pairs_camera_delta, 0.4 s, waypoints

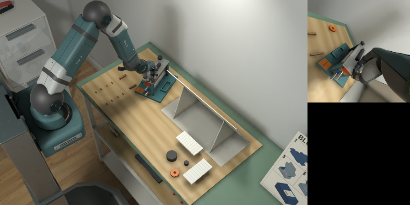R -12 -116 1782, 22 68 71, 46 -71 54, 16, tips 15 29 124, 19 59 125, 3 61 125. Base. Camera 1467, -2 -62 -78

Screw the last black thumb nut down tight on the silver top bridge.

position x=+1 y=+4 z=+0 rotation rx=+3.8 ry=+1.1 rz=+12.1 grip=-16 thumb thumb_x=+4 thumb_y=+31 thumb_z=-13 index index_x=+1 index_y=-20 index_z=-9 middle middle_x=+2 middle_y=-13 middle_z=-6 | base forward=+0 left=+0 turn_left=+0.0
